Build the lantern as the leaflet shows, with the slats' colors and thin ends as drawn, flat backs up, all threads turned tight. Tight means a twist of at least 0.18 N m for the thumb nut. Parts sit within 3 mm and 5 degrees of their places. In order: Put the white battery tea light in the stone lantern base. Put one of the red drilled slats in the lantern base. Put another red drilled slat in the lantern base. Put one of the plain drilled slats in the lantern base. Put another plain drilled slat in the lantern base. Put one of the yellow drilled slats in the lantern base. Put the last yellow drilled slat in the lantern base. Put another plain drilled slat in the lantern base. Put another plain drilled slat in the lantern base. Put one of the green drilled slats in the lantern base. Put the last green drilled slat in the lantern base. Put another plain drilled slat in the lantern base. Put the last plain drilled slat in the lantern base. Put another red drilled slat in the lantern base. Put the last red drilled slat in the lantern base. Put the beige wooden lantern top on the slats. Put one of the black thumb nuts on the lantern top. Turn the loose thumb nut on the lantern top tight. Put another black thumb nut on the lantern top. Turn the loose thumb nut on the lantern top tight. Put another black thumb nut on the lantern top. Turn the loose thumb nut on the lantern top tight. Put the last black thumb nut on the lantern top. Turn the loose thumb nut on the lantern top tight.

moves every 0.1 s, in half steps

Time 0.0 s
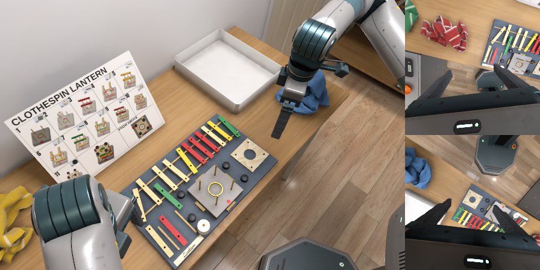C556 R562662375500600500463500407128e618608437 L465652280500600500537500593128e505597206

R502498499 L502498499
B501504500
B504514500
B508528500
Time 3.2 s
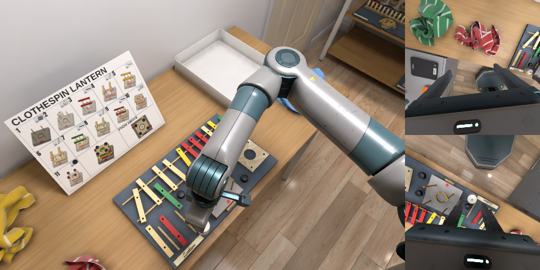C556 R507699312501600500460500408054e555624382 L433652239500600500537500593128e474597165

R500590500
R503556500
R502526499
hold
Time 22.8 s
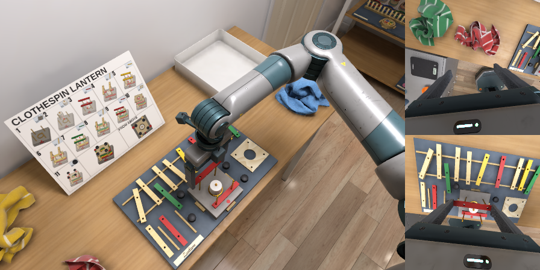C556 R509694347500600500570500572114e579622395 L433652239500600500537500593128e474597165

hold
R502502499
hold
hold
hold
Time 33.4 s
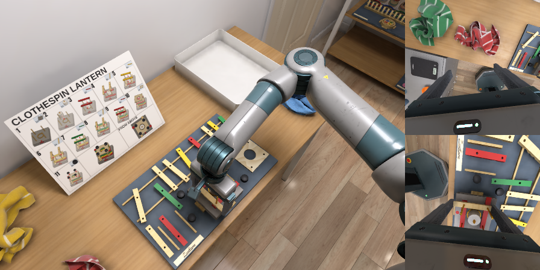C556 R513713334500600500428500570114e573633393 L433652239500600500537500593128e474597165

R502500499500500500510
R503500500500500500508
hold
hold
R503494497
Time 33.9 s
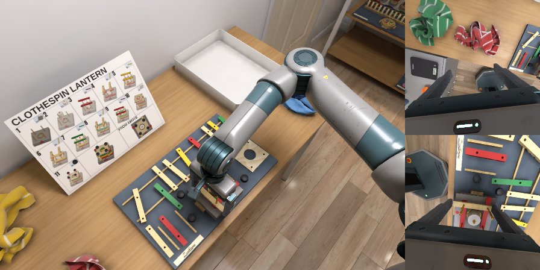C556 R513713334500600500428500570122e573633393 L433652239500600500537500593128e474597165

R503480497
R502458499
R502420499
R499394498
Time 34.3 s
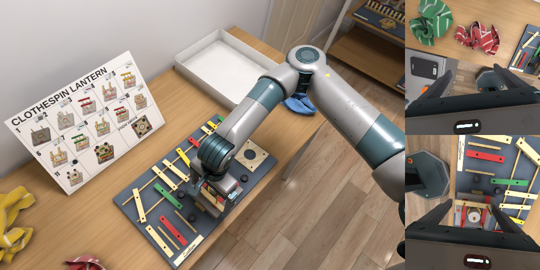C556 R513707334500600500428500570122e573630393 L433652239500600500537500593128e474597165

R485406497500504500500
R463440496500508500500
R422474494500518500500e439482467
R384490491500526500503
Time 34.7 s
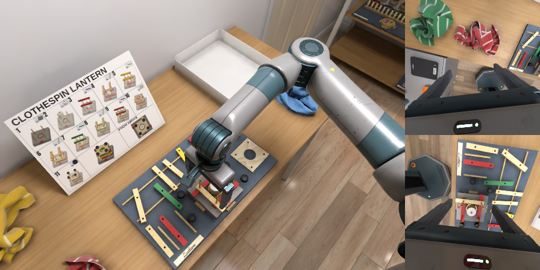C556 R507695334500600500431500573122e570624391 L433652239500600500537500593128e474597165

R356496489500532500500
R342500487500534500500
R338502485500536500500
R339510487500536503500
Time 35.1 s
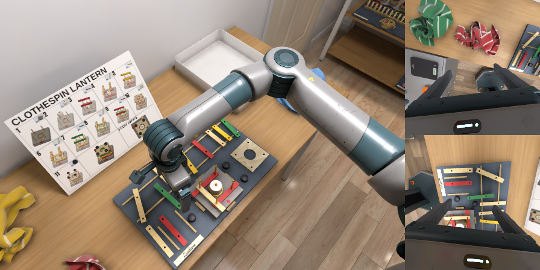C556 R482695332502600499447502585125e552624379 L433652239500600500537500593128e474597165

R353536488500532503500
R376566491501528504500
R417590493503518503500
R455598498503510503500
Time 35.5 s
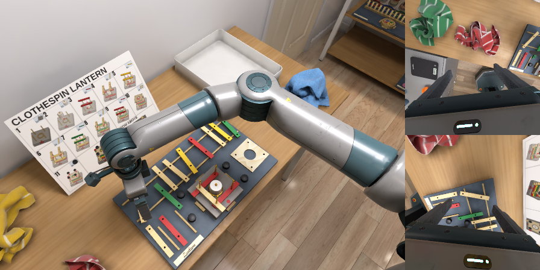C556 R461702330502600498461502592125e537630365 L433652239500600500537500593128e474597165

R483576501
R497548503501502504500
R501522502
hold
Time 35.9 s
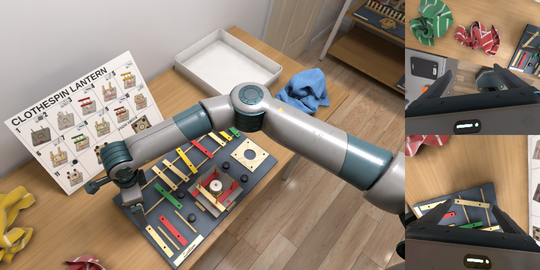C556 R457714330500600499464501593125e535636363 L433652239500600500537500593128e474597165

hold
R502500499
hold
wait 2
R504506499
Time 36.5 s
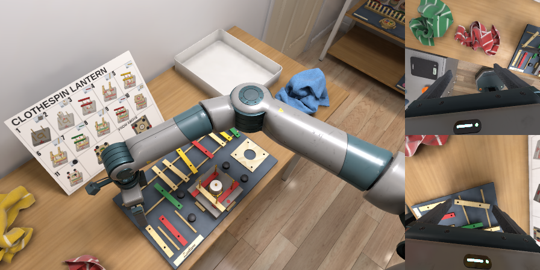C556 R457715330500600499464501593125e535636363 L433652239500600500537500593128e474597165

R504516499
R504524499
R504522499
R503516500
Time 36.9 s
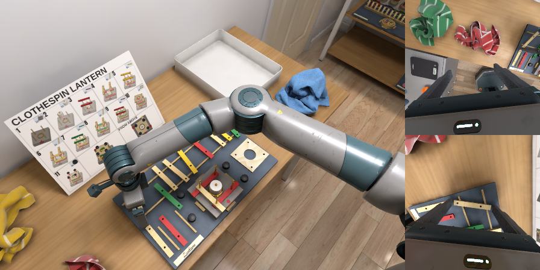C556 R457718330500600499464501593125e535638363 L433652239500600500537500593128e474597165

R503508500500500500460
R503502500500500500460
R503500500500500500460
R503498500500500500490
R503494500500500500490
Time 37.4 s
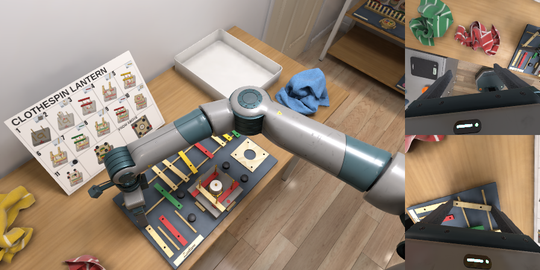C556 R457719330500600499464501593114e535639363 L433652239500600500537500593128e474597165

R506474501500500500490e495486497
R513444503e505466509
R541398513500494500500
R577366525500486500500
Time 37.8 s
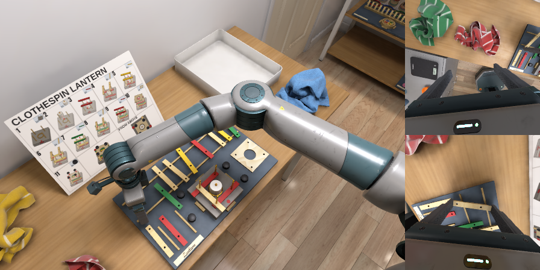C556 R459712330500600500463500593114e537634365 L433652239500600500537500593128e474597165

R620370539500478500500
R649400549499472498500
R665444553499470498500
R668474554499468496500
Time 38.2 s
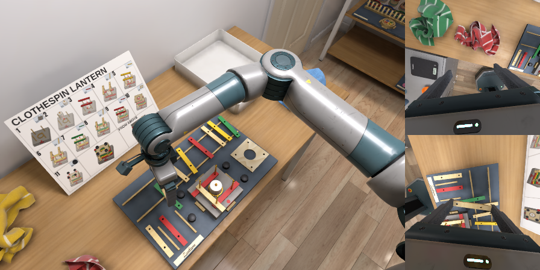C556 R480694337498600500450499587114e555624382 L433652239500600500537500593128e474597165

R670492552500468497500e637498585
R667498552500468497500e638500573
R660498550500470497500e637502563
R645500544500474497500e625504548
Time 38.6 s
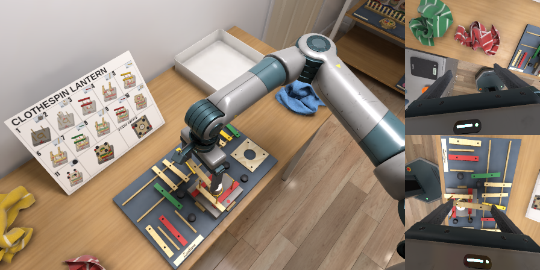C556 R508693346498600500435499576114e579623395 L433652239500600500537500593128e474597165

R603502532500480497500
R562506519
R526508507
R510508502
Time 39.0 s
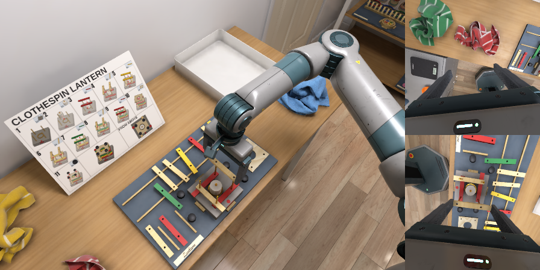C556 R521694351499600500429500570114e591624399 L433652239500600500537500593128e474597165

R504508499
R503504497
hold
hold
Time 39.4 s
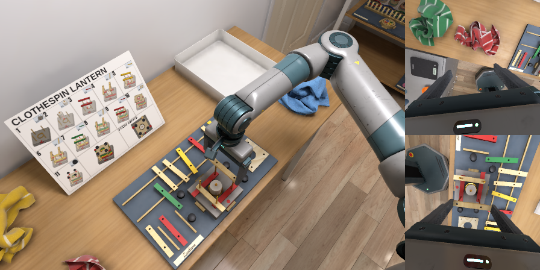C556 R522695351500600500429500570114e592624399 L433652239500600500537500593128e474597165

hold
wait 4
R500498497
hold
hold
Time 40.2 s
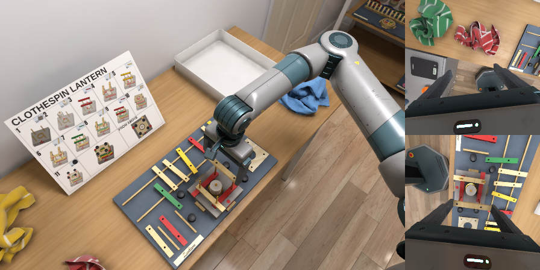C556 R521695351500600500429500570114e591624399 L433652239500600500537500593128e474597165

R502500499
R503502497500498500500
R503508497
R503514497
R502532499
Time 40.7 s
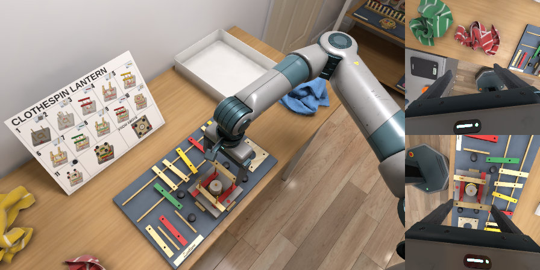C556 R522696351500600500428500569114e591625399 L433652239500600500537500593128e474597165

R502548499
R502560499
R502564499
R502558499
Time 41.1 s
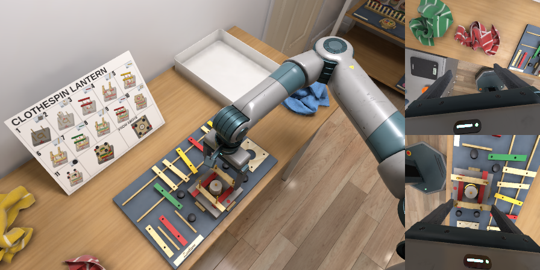C556 R522704351500600500428500569114e591630399 L433652239500600500537500593128e474597165

R502550499
R502534499
hold
hold
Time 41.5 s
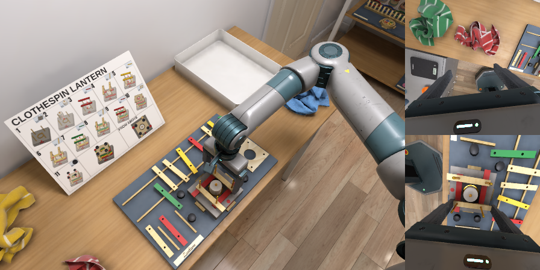C556 R521713351500600500428500569114e590633399 L433652239500600500537500593128e474597165

hold
R502500499500500500510
R502500499500500500508
hold
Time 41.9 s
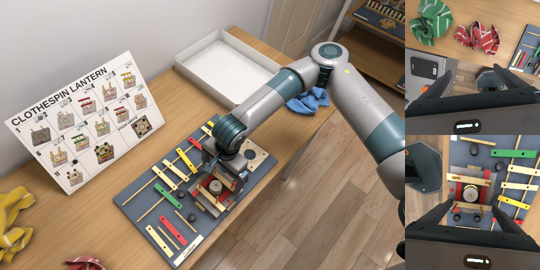C556 R521713351500600500428500569124e590633399 L433652239500600500537500593128e474597165

hold
R502494499
R502482499
R502462499
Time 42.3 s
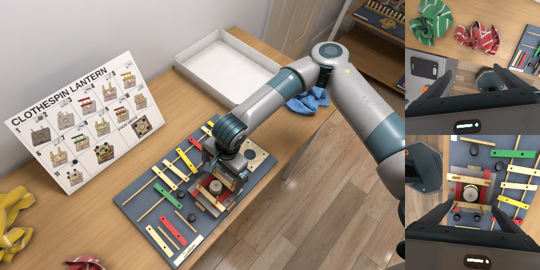C556 R521712351500600500428500569122e591633399 L433652239500600500537500593128e474597165

R502424499e498464501
R502396499e500450500 Le498498507
R500404510e507456502
R504436527e515472503 Le496508508
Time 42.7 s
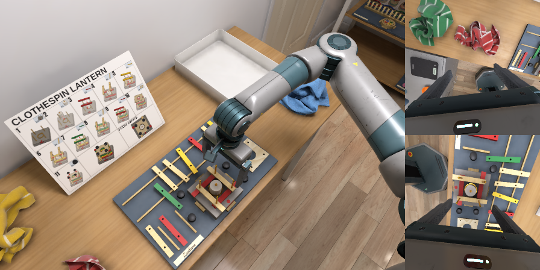C556 R521697352500600500428500569122e592626400 L433652239500600500537500593128e474596165

R503470567
R502488607
R504496637
R506498653500500500503
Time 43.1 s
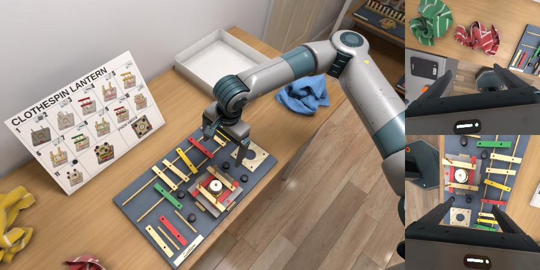C556 R522695369500600499428501569122e599625401 L433652239500600500537500593128e474597165

R506504658
R506514655e532506505
R505542638e518514503
R503570614503502500500e504522502
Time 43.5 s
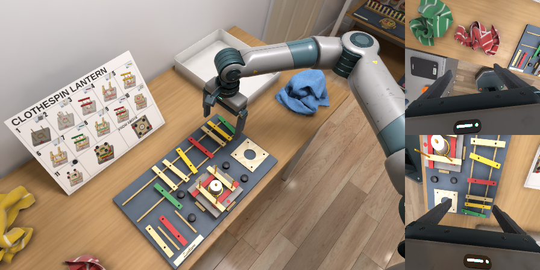C556 R522699395500600498428501569125e607627402 L433652239500600500537500593128e474597165

R502590576e494530499
R502592540e486530499
R500570513
R500542500
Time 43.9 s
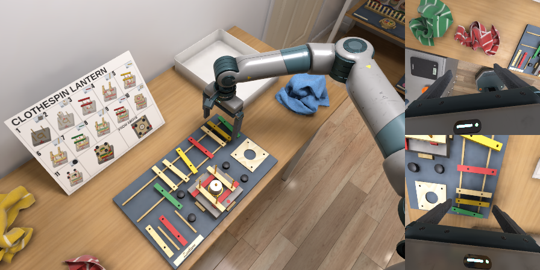C556 R522713402501600499428501570125e607631402 L433652240500600500537500593128e474597165

R500516497
R500506497
hold
hold
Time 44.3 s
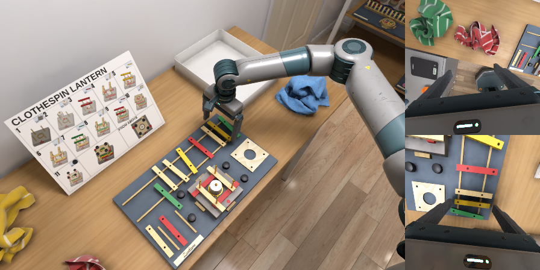C556 R522715402500600500428500570125e607632402 L433652239500600500537500593128e474597165

hold
hold
R503506497
R503514497
R503522497
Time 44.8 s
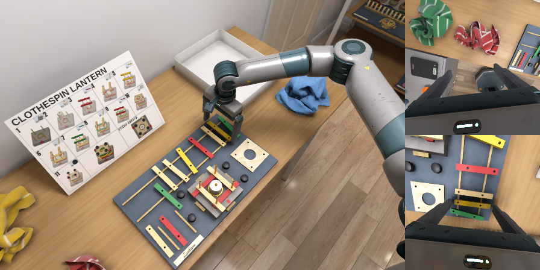C556 R523717402500600500428500570125e607633402 L433652239500600500537500593128e474597165

R500520497
R500514497
R500508497500500500460
R503502497500500500460
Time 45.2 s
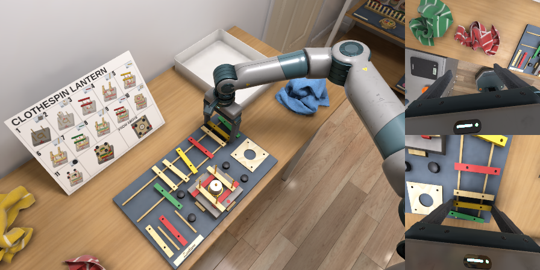C556 R522719402500600500428500570115e606634402 L433652239500600500537500593128e474597165

R503500497500500500460
R503498497500500500490
R500496497500500500490
R502478496500500500490
R501452489500506500500
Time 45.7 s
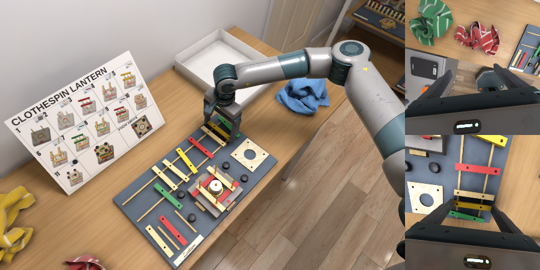C556 R522718402500600499428501570114e606634402 L433652239500600500537500593128e474597165

R502406462500524500500
R504372429500548500500
R506374397502570499500
R508396377502584499500e479462497
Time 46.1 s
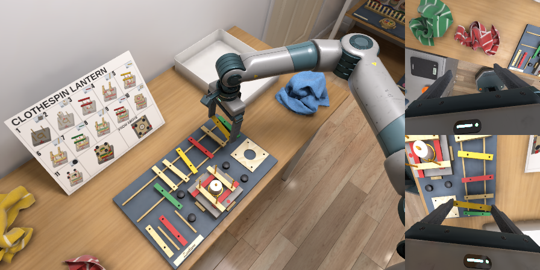C556 R523699391499600500451500587114e608628403 L433652239500600500537500593128e474597165

R508434364499592498500e471470496
R506464363499594498500
R507486360497596500500
R510496360499596498500
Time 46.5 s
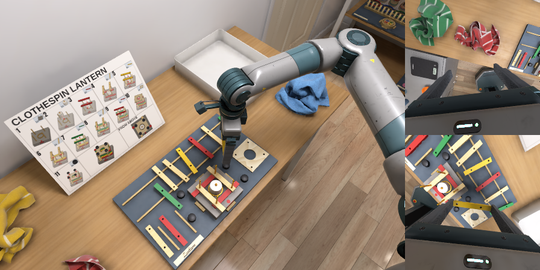C556 R524693368500600501504499600114e603624402 L433652239500600500537500593128e474597165

R508498359500596500500
R510498360500594500500
R509498363498594501500e421490479
R507500386497578500500
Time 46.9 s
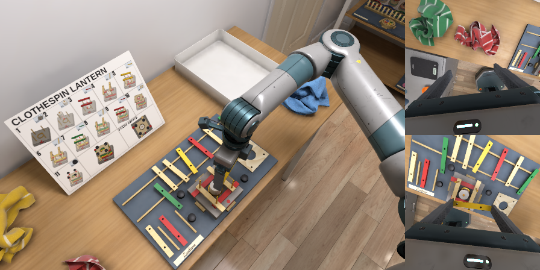C556 R525693348500600501550499586114e592624400 L433652239500600500537500593128e474597165

R505504424497554500500
R503506459
R503508485
R503508495500504500500
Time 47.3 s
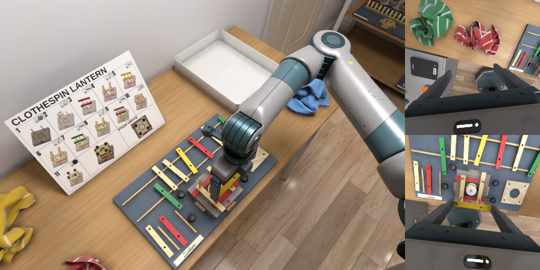C556 R525694338500600500569500572114e585623398 L433652239500600500537500593128e474597165

R502506499500502500500
hold
R502500499
hold
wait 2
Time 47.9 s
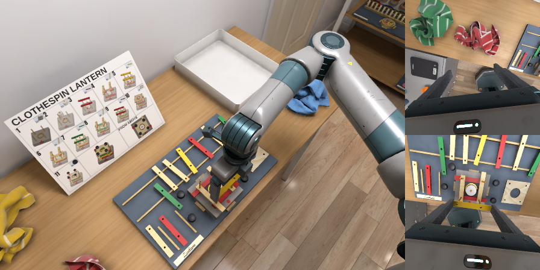C556 R525695338500600500570500572114e585624398 L433652239500600500537500593128e474597165

hold
R502500499
R502502499
R503508500
R503514500
R502528499
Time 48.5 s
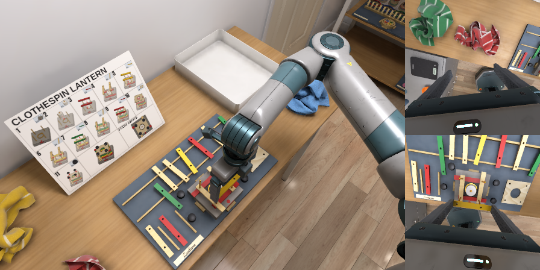C556 R525696338500600500570500572114e585624398 L433652239500600500537500593128e474597165

R502542499
R502552499
R502556499
R502550499
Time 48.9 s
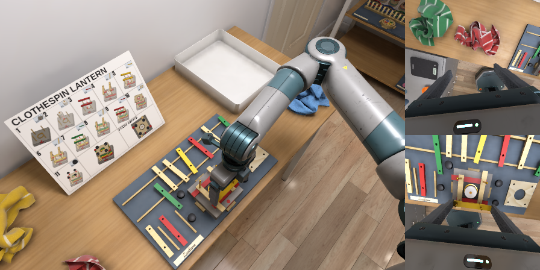C556 R525704338500600500570500572114e585629398 L433652239500600500537500593128e474597165

R502544499
R502528499
R502514499
R502504499
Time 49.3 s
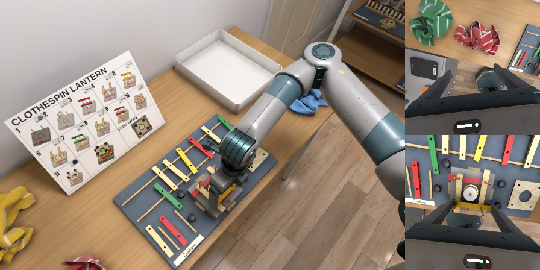C556 R525711338500600500570500572114e585632398 L433652239500600500537500593128e474597165

hold
hold
R502498499500500500510
R502498499500500500508
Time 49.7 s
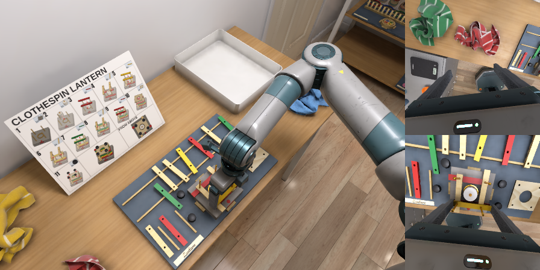C556 R525711338500600500570500572114e585632398 L433652239500600500537500593128e474597165

hold
hold
R502496499
R502478499e497484500
R502452499e497472500
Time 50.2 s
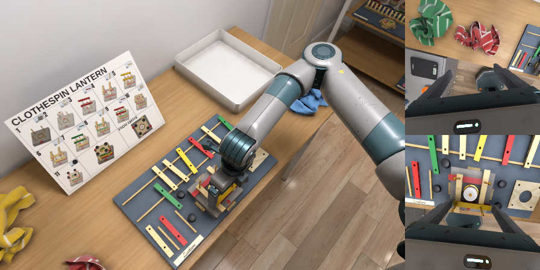C556 R525711338500600500570500572122e585632398 L433652239500600500537500593128e474597165

R500414500500498500500e499454498
R497392503500492500500e503446500
R478408521500470500500
R456442541502446499500
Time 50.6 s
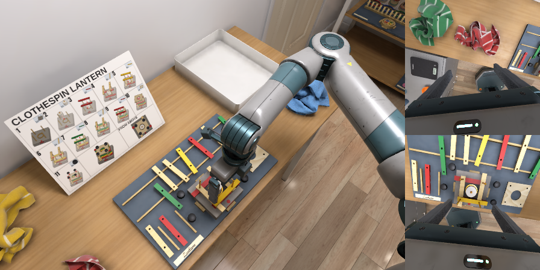C556 R524695339499600500566500575122e586624398 L433652239500600500537500593128e474597165

R435476563502422499500
R422492575503406500500
R417500581501398502500
R415504583501396502500e471506490
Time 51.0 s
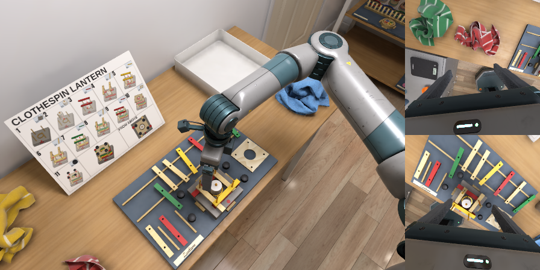C556 R512692350500600500522500598122e583623397 L433652239500600500537500593128e474597165

R415508583501396502500e463506486
R414534581503396503500e459516485
R415568580504396502500e451534481
R434598565504418502500e460548483
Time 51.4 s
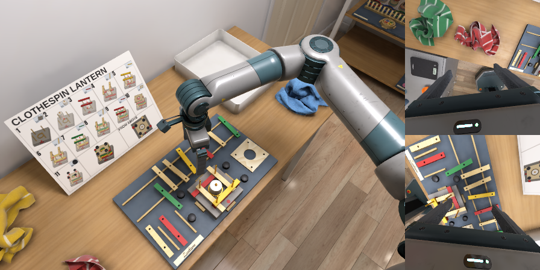C556 R497697364500600500462500592122e577626395 L433652239500600500537500593128e474597165

R459608541504448502500e467552485
R482590520503476503500
R497560505
R500530500
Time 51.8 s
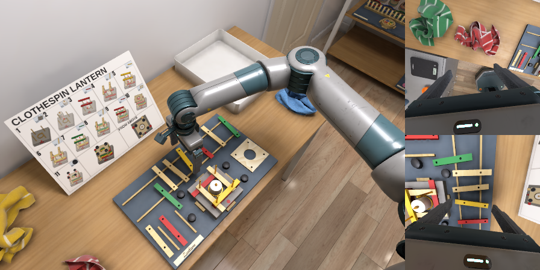C556 R492713370499600501441499581122e574633393 L433652239500600500537500593128e474597165

hold
hold
R502500499
hold
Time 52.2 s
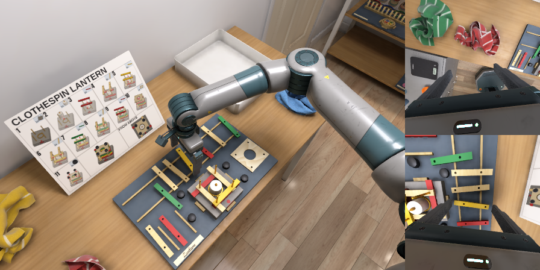C556 R492715370499600501441498581122e574634393 L433652239500600500537500593128e474597165

hold
hold
R503506497
R503516497
R503524497
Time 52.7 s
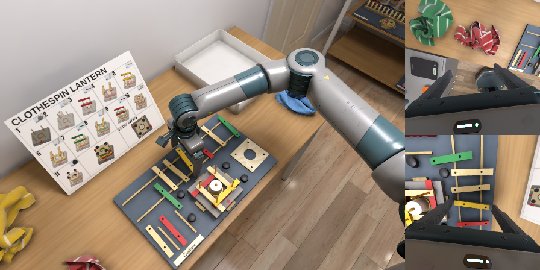C556 R492716370499600501441498581122e574634393 L433652239500600500537500593128e474597165

R502522499
R502516499
R502508499500500500460
R502502499500500500460
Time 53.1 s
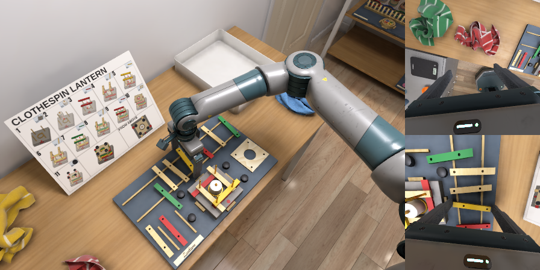C556 R492719370499600501441498581122e574636393 L433652239500600500537500593128e474597165

R502498499500500500460
R502498499500500500490
R502494499500500500490
R502476499500502500490
R505450496500508500500
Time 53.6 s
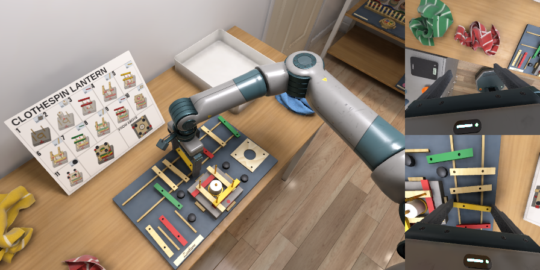C556 R492719370499600501441499581114e574636393 L433652239500600500537500593128e474597165

R513406484500530500500
R525372467500554500500
R536372450500582500500e512442505
R545396438497602500500e507450502
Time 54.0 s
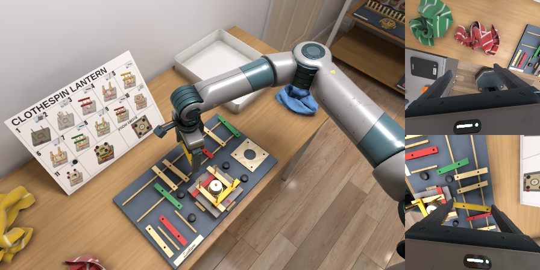C556 R494704367498600501458498591114e576628394 L433652239500600500537500593128e474597165

R549436434496614498500e507468502
R549468431496618498500e503482500
R549490434497616497500e500494500
R548498435499612498500e500498500
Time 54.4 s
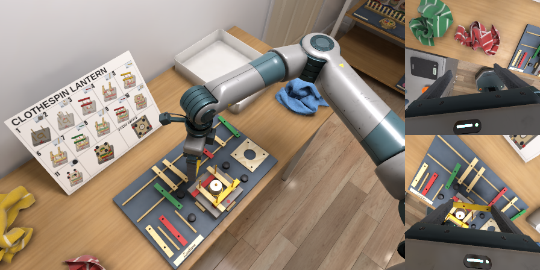C556 R503693355499600501531500595114e578623395 L433652239500600500537500593128e474597165

R541500446499594498500e500496500
R528502462499564498500e496498498
R516506479499534498500e497506500
R505508491499514498500e493508498
